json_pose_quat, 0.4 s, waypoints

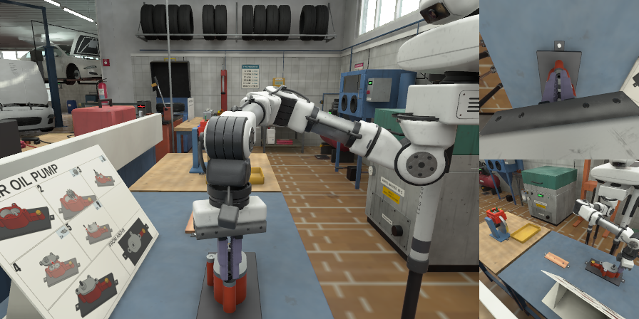R 659 290 87, 0 0 -100, 94 33 0, 8. Base. Camera 605 741 383, 8 -97 -23, -100 -8 0
{"arm": {"position": [0.659, 0.290, 0.087], "rotation": [0.000, 0.580, 0.815, 0.002], "gripper": 0.008}, "base": [0.000, 0.000, 0.000]}

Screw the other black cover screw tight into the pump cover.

{"arm": {"position": [0.659, 0.289, 0.086], "rotation": [0.000, 0.587, 0.809, 0.002], "gripper": 0.023}}
